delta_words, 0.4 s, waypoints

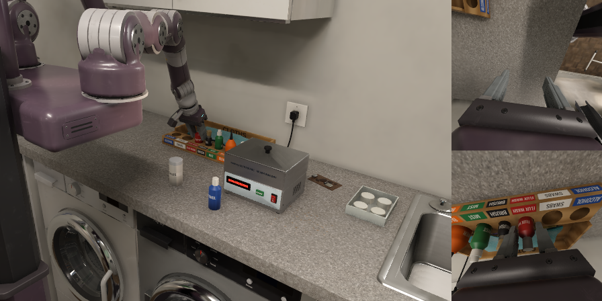R -78 512 1321, 24 90 38, -85 0 53, 37. L -414 325 1301, 0 100 0, -58 -1 -81, 70. Base. Camera 579, 2 40 92, 100 -5 0

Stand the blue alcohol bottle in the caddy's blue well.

R left 7 up 36 near 11 tipaway 0 L right 0 tipaway 0 B501500500
